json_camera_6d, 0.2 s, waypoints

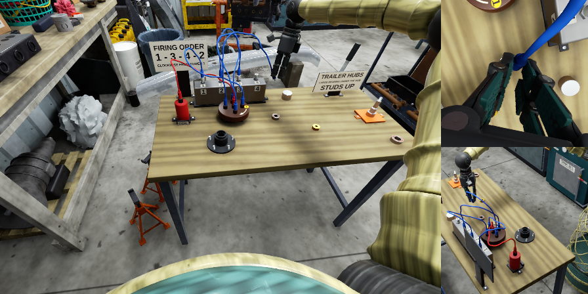R 248 -320 880, -13 75 65, 43 -55 72, 15. Base. Camera 619, 0 -69 -72
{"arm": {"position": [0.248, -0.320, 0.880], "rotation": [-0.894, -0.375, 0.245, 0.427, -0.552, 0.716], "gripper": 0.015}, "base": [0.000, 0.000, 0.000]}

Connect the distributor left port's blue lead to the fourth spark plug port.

{"arm": {"position": [0.238, -0.355, 0.901], "rotation": [-0.900, -0.427, 0.085, 0.353, -0.600, 0.718], "gripper": 0.000}, "base": [0.000, 0.000, 0.001]}
